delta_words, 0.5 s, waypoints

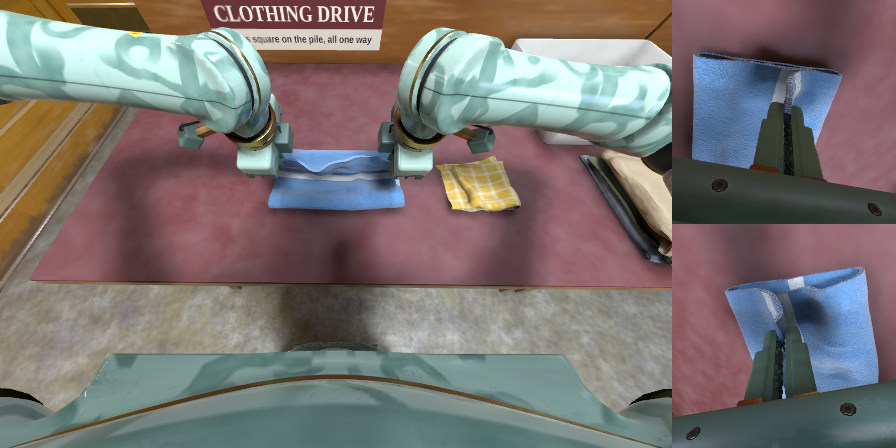R 110 320 303, 1 92 39, -2 39 -92, 5. L -111 324 307, 1 92 38, 3 -38 92, 3. Base. Head 0 62. Camera 405, 0 88 47, 100 0 0

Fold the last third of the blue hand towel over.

R right 1 down 13 near 13 tipaway 4 tipright 1 close 1 L down 13 near 13 tipaway 5 open 1 B500500500
